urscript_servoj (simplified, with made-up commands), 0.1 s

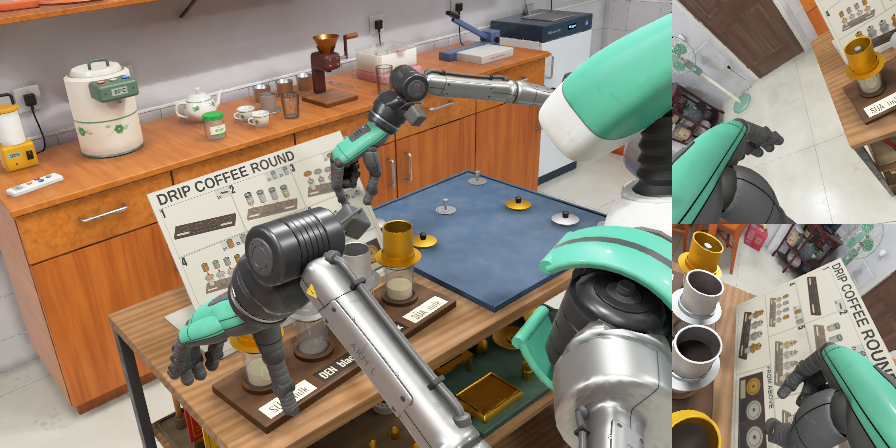R joints 111 41 -84 92 95 -65 5, 578 -68 199, 1 0 -100, 67 74 1, 13, tips 15 27 124, 15 66 126, 7 44 74, -10 41 66, -22 39 60. L joints 114 114 -69 124 98 -85 11, 349 447 243, 0 0 -100, -100 1 0, 96, tips 15 12 123, 21 -106 124, 4 -106 125, -13 -107 122, -28 -104 102. Torso joints 200. Base. Camera -84 818 685, 56 -70 -43, -80 -60 -7
right: servoj([1.9287, 0.7153, -1.4674, 1.6027, 1.6563, -1.1313, 0.0833])
right: rq_move(222)
right: set_thumb([0.015, 0.027, 0.124])
right: set_index([0.015, 0.066, 0.126])
right: set_middle([0.007, 0.044, 0.074])
right: set_ring([-0.010, 0.041, 0.066])
right: set_little([-0.022, 0.039, 0.060])
left: servoj([1.9922, 1.9880, -1.1988, 2.1637, 1.7092, -1.4759, 0.1929])
left: rq_move(0)
left: set_thumb([0.015, 0.012, 0.123])
left: set_index([0.021, -0.106, 0.124])
left: set_middle([0.004, -0.106, 0.125])
left: set_ring([-0.013, -0.107, 0.122])
left: set_little([-0.028, -0.104, 0.102])
set_torso([0.200])
set_base([0.000, 0.000, 0.0000])

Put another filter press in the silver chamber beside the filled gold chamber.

right: servoj([1.8972, 0.8244, -1.4270, 1.5905, 1.7050, -1.1694, -0.0475])
right: rq_move(221)
right: set_index([0.016, 0.066, 0.126])
right: set_little([-0.021, 0.039, 0.059])
left: servoj([1.9925, 1.9882, -1.1978, 2.1642, 1.7089, -1.4766, 0.1930])
